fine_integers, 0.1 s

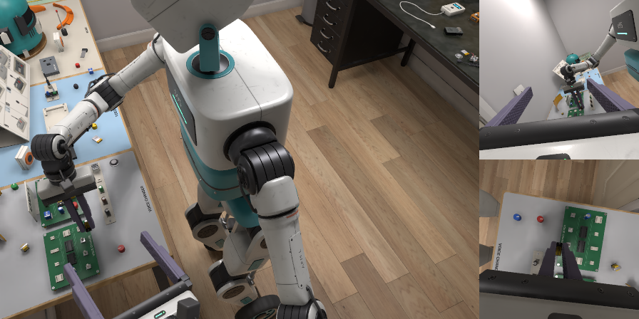R 445 0 852, -2 28 -96, 100 2 -1, 15. L 368 291 1171, 29 -95 -7, -91 -26 -32, 128. Base. Camera 294 647 1814, -26 -57 -78, -92 40 2
44542,36,85219,-20386,-20861,-2831,1467,36816,29107,117142,13467,-13828,15985,12800,0,0,0

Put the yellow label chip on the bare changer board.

48275,3287,84845,-20495,-20849,-3031,24,36793,29116,117124,13474,-13817,16004,12800,-3,2,3
